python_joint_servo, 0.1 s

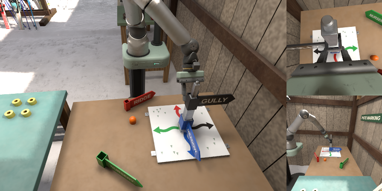R joints 19 39 56 114 91 -42 -86, 584 189 210, 56 0 -83, 0 -100 0, 43. Torso joints 510. Base. Camera 1100 -88 740, -72 9 -69, 11 99 1
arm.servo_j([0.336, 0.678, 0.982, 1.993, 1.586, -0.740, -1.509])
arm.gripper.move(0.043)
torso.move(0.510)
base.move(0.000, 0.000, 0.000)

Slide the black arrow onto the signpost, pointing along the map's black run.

arm.servo_j([0.322, 0.696, 0.960, 2.002, 1.543, -0.733, -1.469])
arm.gripper.move(0.033)
